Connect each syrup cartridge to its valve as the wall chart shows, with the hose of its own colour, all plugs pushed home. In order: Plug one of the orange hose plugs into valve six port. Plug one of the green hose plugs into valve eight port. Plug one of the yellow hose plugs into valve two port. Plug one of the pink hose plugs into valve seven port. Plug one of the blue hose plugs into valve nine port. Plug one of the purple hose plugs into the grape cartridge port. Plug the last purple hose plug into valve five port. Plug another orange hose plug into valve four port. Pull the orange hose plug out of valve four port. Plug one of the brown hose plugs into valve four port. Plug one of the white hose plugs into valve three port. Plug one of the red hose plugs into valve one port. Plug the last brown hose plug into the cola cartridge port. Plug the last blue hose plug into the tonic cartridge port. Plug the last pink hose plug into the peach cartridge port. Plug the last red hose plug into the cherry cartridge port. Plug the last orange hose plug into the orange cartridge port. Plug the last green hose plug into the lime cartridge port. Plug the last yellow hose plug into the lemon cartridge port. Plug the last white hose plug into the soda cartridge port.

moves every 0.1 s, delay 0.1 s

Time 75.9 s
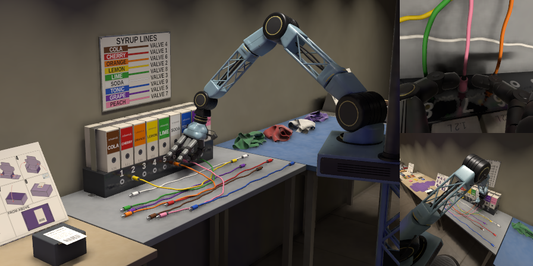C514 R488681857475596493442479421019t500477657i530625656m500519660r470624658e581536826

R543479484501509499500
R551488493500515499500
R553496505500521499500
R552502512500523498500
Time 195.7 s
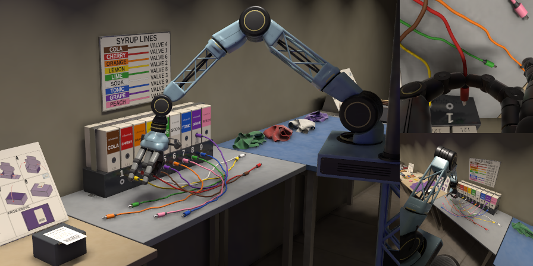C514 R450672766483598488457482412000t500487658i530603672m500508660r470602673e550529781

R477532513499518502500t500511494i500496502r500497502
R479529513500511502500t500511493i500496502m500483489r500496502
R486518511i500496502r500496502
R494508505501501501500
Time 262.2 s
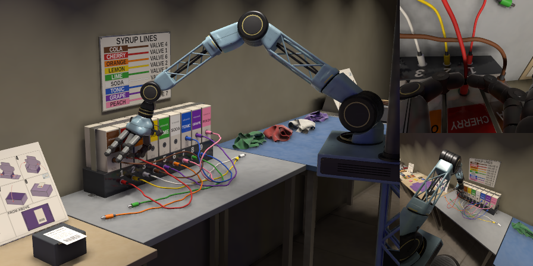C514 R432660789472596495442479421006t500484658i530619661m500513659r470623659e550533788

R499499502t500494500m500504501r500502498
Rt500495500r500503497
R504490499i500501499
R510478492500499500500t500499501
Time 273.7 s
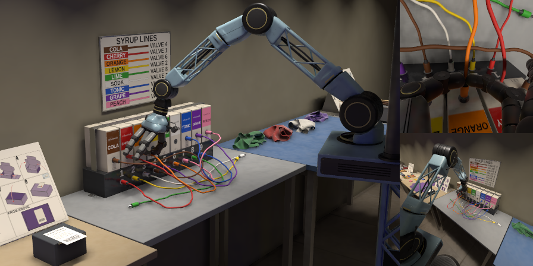C514 R447660801475597494441479422000t500486658i530608669m500509661r470608669e554525782

Ri500501500
Ri500502499r500502499
Ri500503498r500503498
Ri500503498r500504497
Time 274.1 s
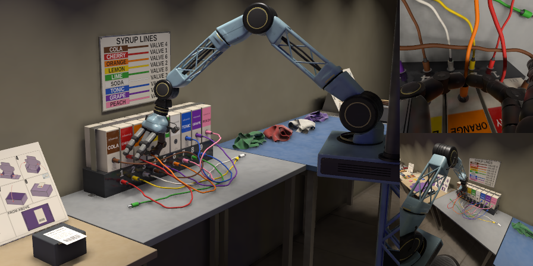C514 R447660801473596494442479421000t500486658i530610669m500509661r470609668e555524783

R497499503i500504497r500505497
R495499505i500504497r500504497
R493499506i500504497r500503498
R494499506r500502498
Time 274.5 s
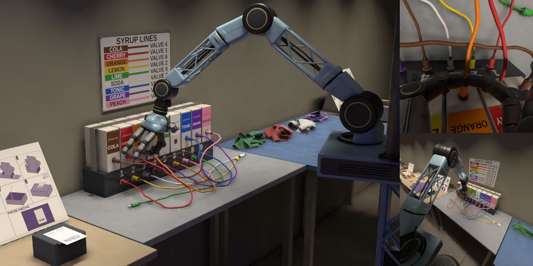C514 R446660802473596494442479421000t500486658i530614665m500509661r470614665e554525783

R493498505
R493497506
R493498506t500506497m500492496r500500501
R493497507i500499501m500491495r500499501
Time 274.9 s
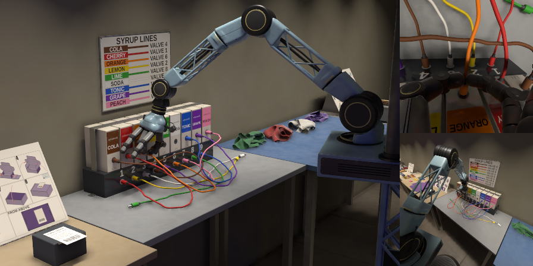C514 R444660803474596494442479421001t500485659i530616664m500509661r470616663e554526783

R492497507
R492498507t500507496i500498502m500490494
R493498506t500508496i500498502m500489494r500498501
R491498507
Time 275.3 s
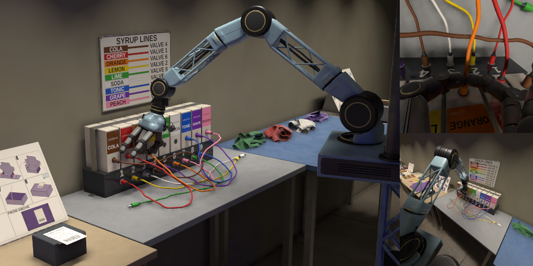C514 R444660804474596494442479421001t500485659i530615665m500509661r470615665e553527784

Rt500509495i500500499m500488493r500497502
Ri500502498m500487492
Rt500510495i500500499m500486492r500498502
Rt500510494i500496503m500486491r500498502
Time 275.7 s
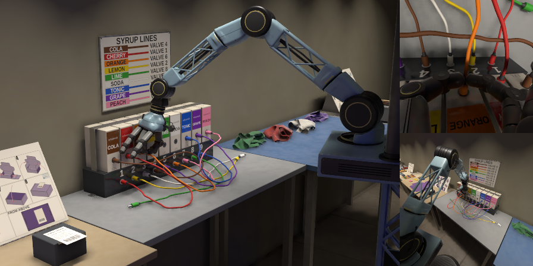C514 R444660804474596494442479421001t500485659i530615665m500509661r470612667e553528784

R499501501500500500500
R499500501t500507496i500501500m500491494r500502498
R499498501501499501500t500500498i500509494m500501498r500509493
Rt500495499i500512490m500509499r500513490
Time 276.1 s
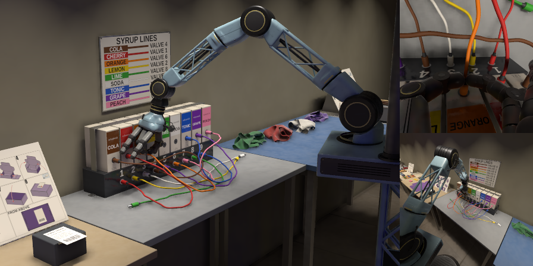C514 R444660804474596494442479422001t500485659i530613666m500509661r470612667e553527784

Rt500494500i500510492m500510500r500511491
Rt500494500
Rt500495500
R501497502t500495500m500501500
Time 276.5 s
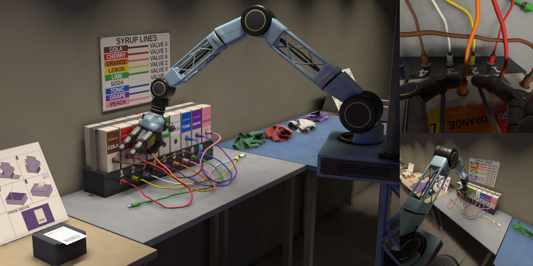C514 R443659803473596494442479421015t500481658i530625657m500518660r470624657e553526783

R505486498
R512475489t500500501
R518472476500495500500
R519479465500488499500t500502500
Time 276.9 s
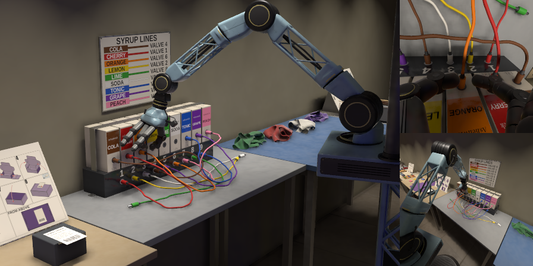C514 R447652801473596494443479421019t500477658i530625657m500519660r470624657e557522782

R510489463501481498500
R498496465502477498500
R491500467502475498500
R489501468502475498500
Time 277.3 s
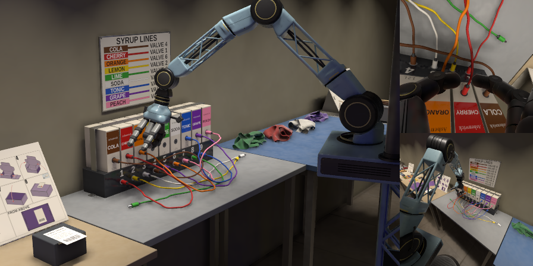C514 R449648785477597490467482407017t500479658i530625657m500519660r470624657e561517779

R489500468501475499500
R489501468501475499500
R490501470502475499500
R489501469502475499500
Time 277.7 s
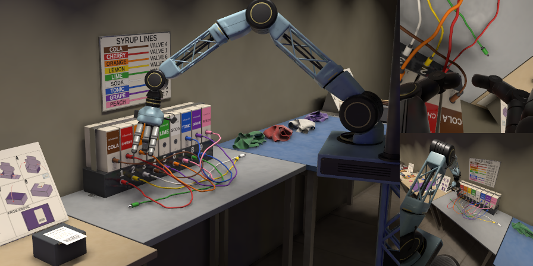C514 R445649772484598485504485401017t500479658i530625657m500519660r470624657e556521780

R489502468502476500500
R489508468502476500500
R490520470502476500500
R490534472502478500500
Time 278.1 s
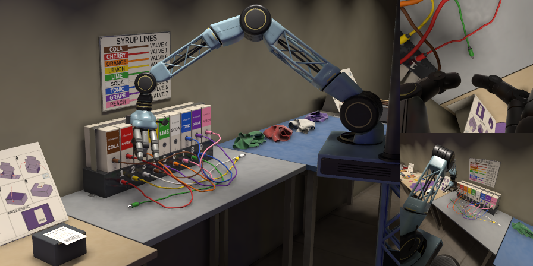C514 R440651758491598484539489409017t500479658i530625657m500519660r470624657e550528778

R492549477502483501500
R494557483501488501500e477533494
R497550489501492501500
R498537493500495501500
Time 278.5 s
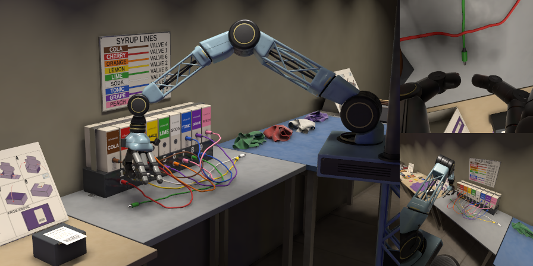C514 R437672750495599484560491420017t500479658i530625657m500519660r470624657e539541775

R499519497500497501500
hold
hold
R501499500
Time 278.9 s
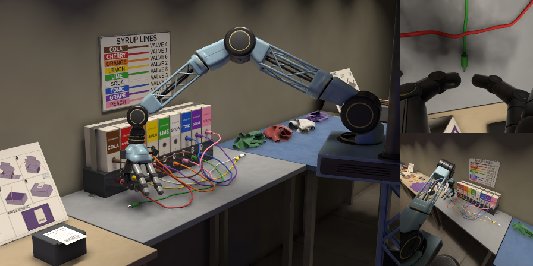C514 R437679748495599484563491423017t500479658i530625657m500519660r470624657e536548775

hold
hold
R504510503
R508521506499499499500
R511530509499498498500
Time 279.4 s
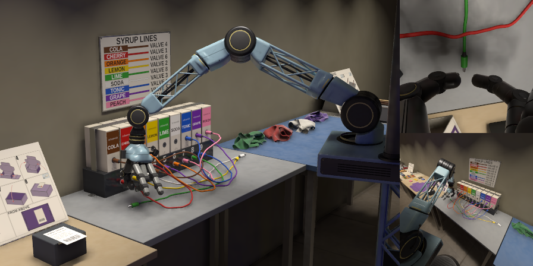C514 R437680749494599484563491422017t500479658i530625657m500519660r470624657e536548775

R510531510499497497500
R508524508
R504514505
R503505502500499500500
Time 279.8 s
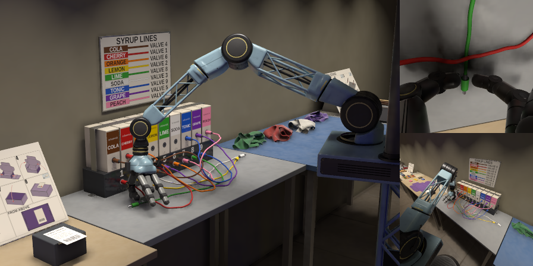C514 R441692752498599483565488425017t500479658i530625657m500519660r470624657e534555779

R501501500
hold
hold
hold
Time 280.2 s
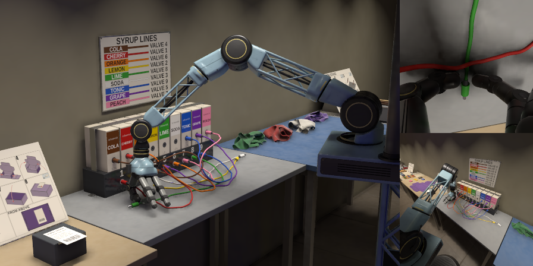C514 R442694753499599483565488425017t500479658i530625657m500519660r470624657e534556780

R500501500500501500500
R500502500
R500503500
R500502500t500501500m500498500
Rt500505500m500495500
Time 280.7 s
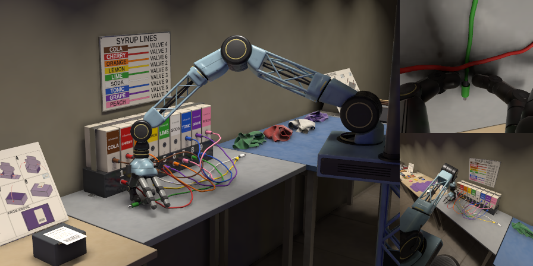C514 R442695753498599483565488425017t500479658i530625657m500519660r470624657e533556780

Rt500504500m500495500
Rt500504500m500495500
Rt500504500m500495500
Rm500495500
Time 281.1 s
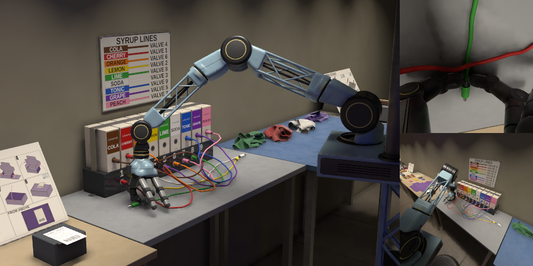C514 R442695753498599483565488425008t500483658i530625657m500514660r470624657e533556780

Rt500504500m500495500
R500501500t500504500m500495500
Rt500505500m500494500
Rt500501499m500498498
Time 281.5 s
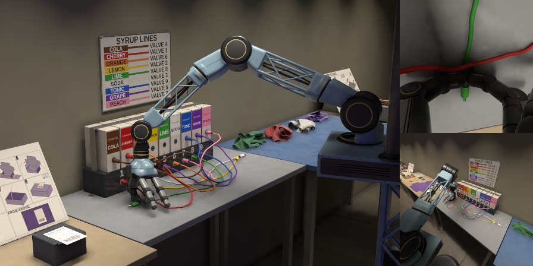C514 R442695753498599483565488425002t500485658i530625657m500510661r470624657e533556780

Rt500503498i500498502m500494497r500497503
Rt500504497i500494505m500492495r500494505
R501502500i500492507m500492496r500493506
Ri500492506r500492506
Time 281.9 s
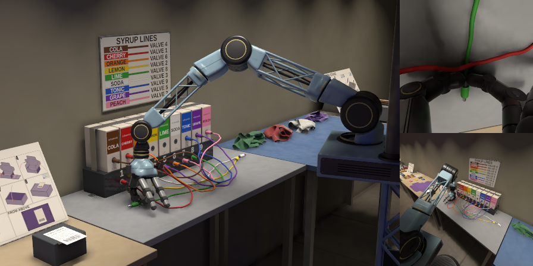C514 R442695753498599483565488425000t500486658i530623659m500509661r470622659e533556780

Ri500492506r500492506
Ri500493505r500492506
Ri500492505r500492505
R501498499i500495503r500492505
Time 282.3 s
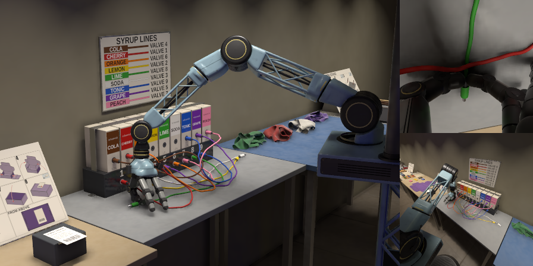C514 R442695753498599483565488425000t500486658i530613667m500509661r470612666e533556780

R506490495i500498501r500497502
R513481489499500499500i500502498r500503499
R525476480498500499500i500503498r500504497
R536477472496500498500i500502499r500502499
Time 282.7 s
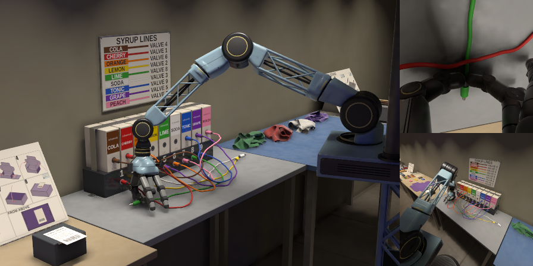C514 R445691750499598482565487425000t500486658i530608669m500509661r470608670e535552779

R542481467495500498500i500500501r500499500
R544486466495501498500
R545489467495502498500i500499500r500499500
R547489470494504498500i500504497r500502499
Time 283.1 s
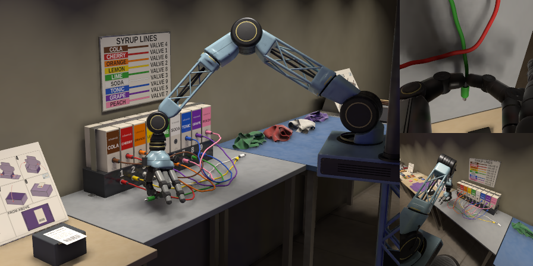C514 R461683737500597477564482425000t500486658i530610669m500509661r470608669e543538779

R549488480494510499500i500504497r500503498
R550487490495515500500i500503498r500504498
R546487500496518502500i500501499r500503498
R540488508497520503500i500501499r500503498
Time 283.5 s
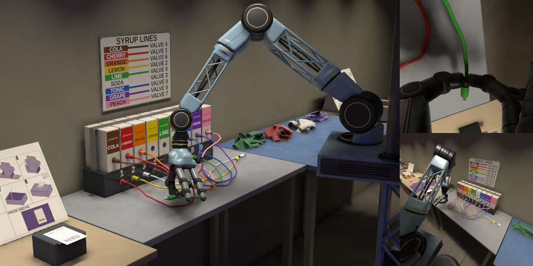C514 R481678728496595470553477418000t500486658i530613666m500509661r470611667e553525780

R535489514498521503500
R531489517499520503500i500501499
R529489518500520502500i500501499
R528490520501520502500
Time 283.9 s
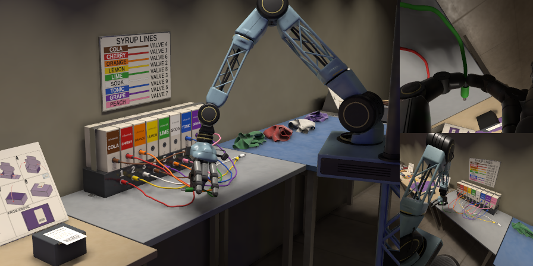C514 R496673733482594471528477407000t500486658i530614666m500509661r470614665e567512781

R527491521501520502500
R525491522501520502500
R524491525501520501500
R522491526502520501500
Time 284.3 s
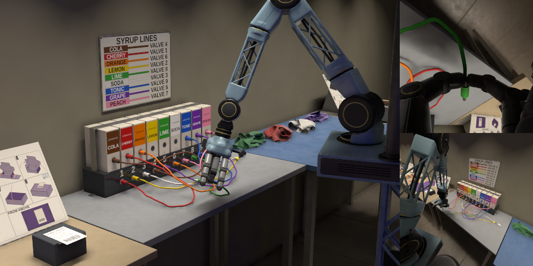C514 R508669742471593479499478403000t500486658i530614665m500509661r470614665e578503777

R521492529502520501500
R519492531501520500500
R518493534501520500500
R516492536501520499500
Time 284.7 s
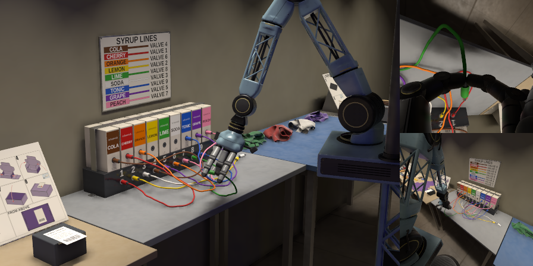C514 R516666754465593490471479407000t500486658i530614665m500509661r470614665e587496772

R511490541500520499500
R505489546500518499500
R494487551500514498500
R484485550499509497500
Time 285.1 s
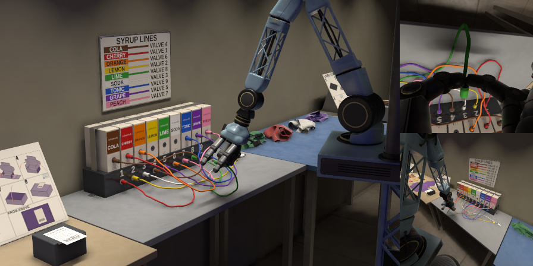C514 R521662772464593500445479419000t500486658i530614665m500509661r470614665e594492771

R474485548499505497500e499502507
R469486547498501498500e492506509
R465490543498499497500i500499501e485511514
R462494542498499496500r500499501e480515518
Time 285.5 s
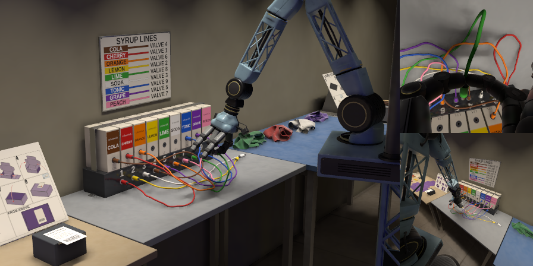C514 R512655792468595500438479425000t500486658i530614665m500509661r470614665e594493774

R460500541497499496500i500498502r500498501e473521521
R457505539496499496500e469526523
R457511536497499496500i500497502r500497502
R459515534497499496500r500498502
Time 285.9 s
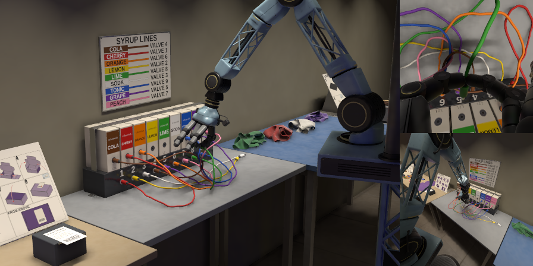C514 R496655809474596495438479424000t500486658i530613666m500509661r470612667e584501783

R467515526r500497502
R477514518i500498501
R489508508r500499500
Ri500501500r500502499
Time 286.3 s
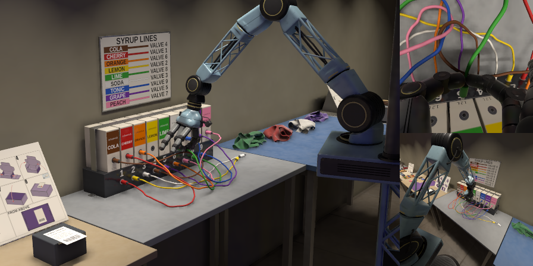C514 R481661821478597491438479424000t500486658i530610668m500509661r470609669e572513791

R500499500i500502499
R501499500500500500500i500500499r500501500
Ri500500499r500498501
Ri500498501r500498501
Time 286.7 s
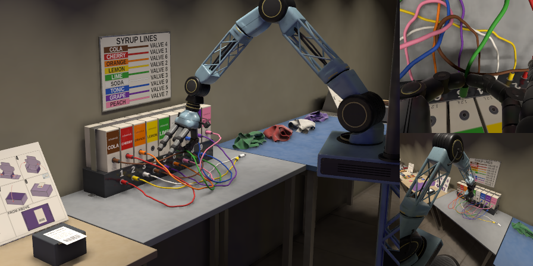C514 R481662822478597492438479424000t500486658i530610668m500509661r470611668e571514792

R499499501
R492496507501497501500r500499500
R485494513501495501500
R482494516500494501500
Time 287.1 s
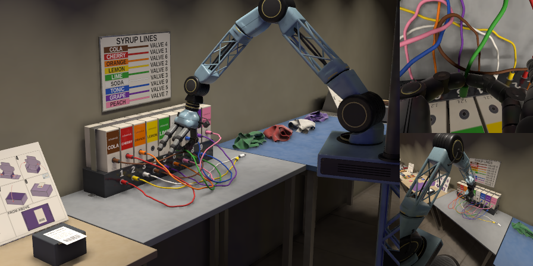C514 R479661823477597492439479423000t500486658i530609669m500509661r470609669e571515793

R483494515500494501500
R489495510501496501500
hold
R500500500
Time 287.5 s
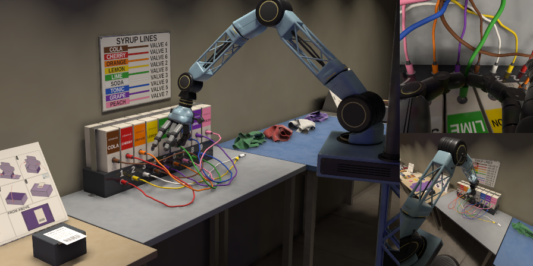C514 R473658829477597491446479419000t500486658i530608669m500509661r470608669e569518796

hold
hold
R498502501
R496504502
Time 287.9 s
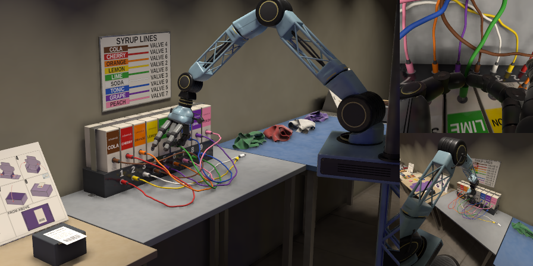C514 R473659829477597491446479419000t500486658i530608669m500509661r470608669e569518796

R495505503
R495503503
R496501502501503502500
R497500502502505503500
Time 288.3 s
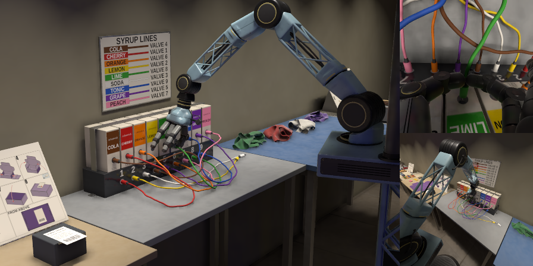C514 R471660830477597491446479419000t500486658i530608669m500509661r470608669e568521797

R499500502501504503500
R499499502i500501500r500501500
Ri500502499r500502499
Ri500503498r500503498
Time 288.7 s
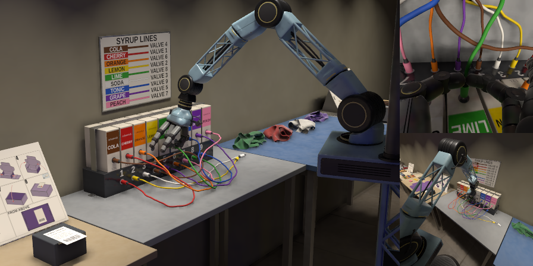C514 R471660830474596493442479421000t500486658i530609669m500509661r470608669e568520797

Ri500503498r500504498
R496499503i500504497r500505497
R494499504i500504497r500504497
R493498505i500504497
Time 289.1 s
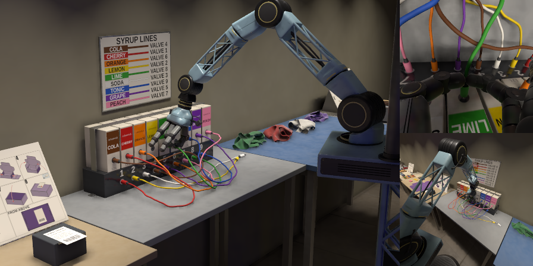C514 R470660830473596493442479421000t500486658i530612667m500509661r470614666e568520797

R494499505r500502498
R494498505
R493499506
R493499506t500505497m500492496
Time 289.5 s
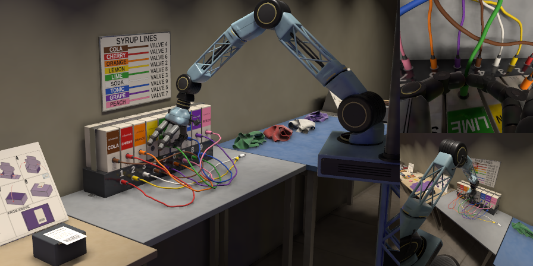C514 R469660831474596493442479421000t500486659i530616664m500509661r470616664e567521797

R493498506501500500500t500506497i500499500r500499501
R492497507t500507496i500499501m500491495
R492498507
R493498506t500508496i500498502m500489494r500498502
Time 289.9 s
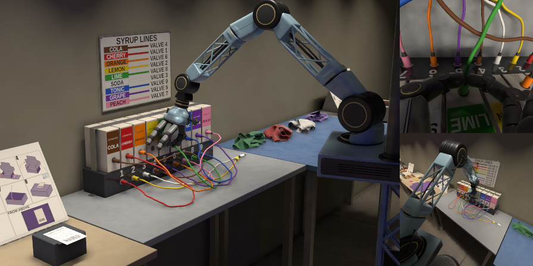C514 R467660832474596494442479421001t500485659i530615664m500509661r470616664e566522797

R492498506
Rt500508495m500488493r500497502
hold
Rt500509495i500498501m500486492r500498501
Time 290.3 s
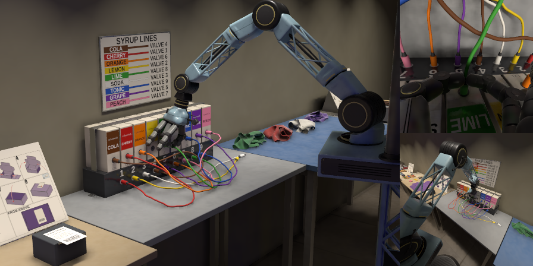C514 R467660832474596493442479421001t500485659i530613667m500509661r470612667e566522797

Rt500510494r500498501
R499501501500500500500m500485491
R499500501t500506496i500503498m500491494r500503498
R499498501500499501500t500499498i500509493m500501498r500510493
Rt500494499i500512490m500508499r500512491
Ri500510492m500510500r500510492
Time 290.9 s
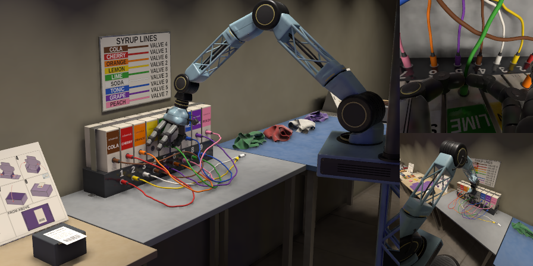C514 R467660832474596493442479421001t500485659i530615665m500509660r470614665e566522797

Rt500494500
Rt500495500
R501497501m500501500
R505487497t500496501
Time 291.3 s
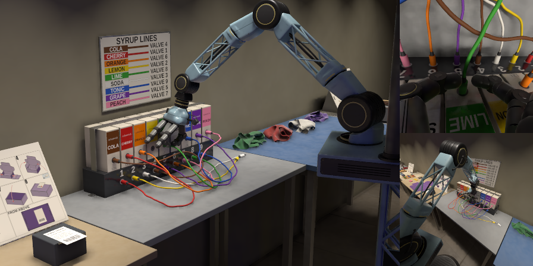C514 R467659832474596493442479421016t500480657i530625657m500519660r470624658e567521797

R514476491500501500500t500499501
R529472490500505499500t500501501
R543477494500510499500t500502500
R547488509501517499500
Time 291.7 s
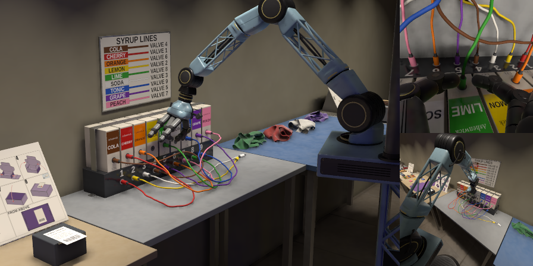C514 R473651830473596495440479423018t500477658i530625657m500519660r470624657e573514793

R545496524501522499500
R542500532500524498500
R541501534500525498500
R543500532501525498500
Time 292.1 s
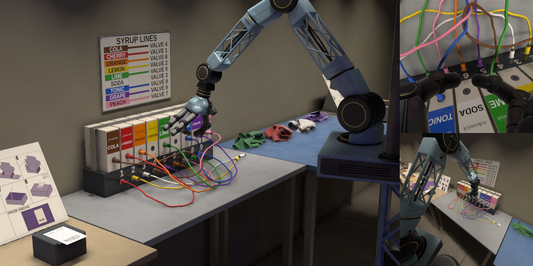C514 R492648838474596503420480444017t500479658i530625657m500519660r470624657e582504788

R544500530501524498500
R545501530501524498500
R546501531501525498500
R544500531501525498500e498497491
